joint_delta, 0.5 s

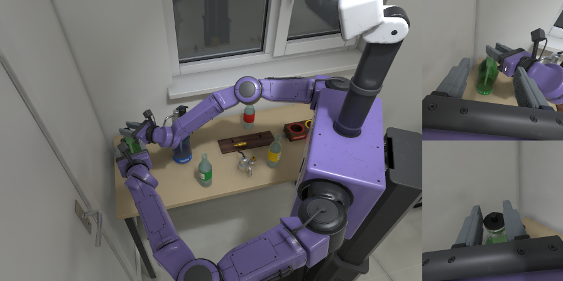R joints 90 -5 43 44 -146 -53 -42, 809 -58 257, 98 -9 -17, -9 -100 0, 34. L joints 79 50 93 93 99 12 -23, 677 98 345, 66 -70 -26, -73 -69 0, 70. Torso joints 834. Base. Camera 176 632 1075, 25 -65 -72, -94 -35 -2

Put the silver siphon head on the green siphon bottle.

R646623617813654349621510 L502500499500499501502500 T498 B500500500
